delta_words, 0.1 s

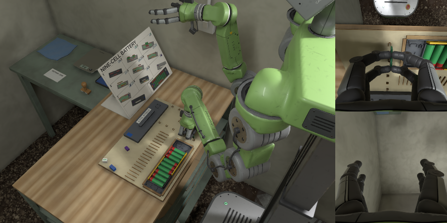R -18 571 1049, -84 18 51, -52 0 -85, 126, tips 18 -74 147, 18 74 147, -18 74 147, -18 -74 147. L 94 1070 813, 0 100 0, -52 0 -85, 0, tips 18 8 130, 18 -7 131, -18 -7 131, -18 8 131. Base. Camera 1120, 0 75 67, 100 0 0

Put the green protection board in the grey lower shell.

R right 0 L left 14 up 11 near 23 tipaway 0t500496497i500508495m500509495r500491495 B500500500
